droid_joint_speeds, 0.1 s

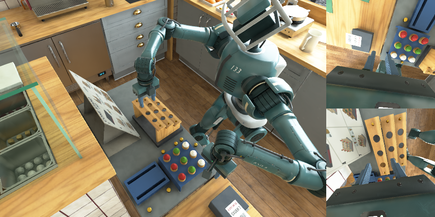R joints 107 10 -97 74 -73 90 -50, 497 2 234, 1 1 -100, -91 -41 -1, 55. L joints 134 89 -118 122 99 -102 58, 328 389 217, 1 0 -100, 41 -91 0, 29. Torso joints 419. Base. Camera 574 653 966, -14 -62 -77, -97 24 -1

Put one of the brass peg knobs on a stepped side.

[0.03, -0.16, -0.02, 0.40, -0.06, -0.06, 0.36, 0.50, 0.00, 0.00, 0.00, 0.00, 0.00, 0.00, 0.00, 0.74, 0.001, 0.000, 0.000, 0.00]
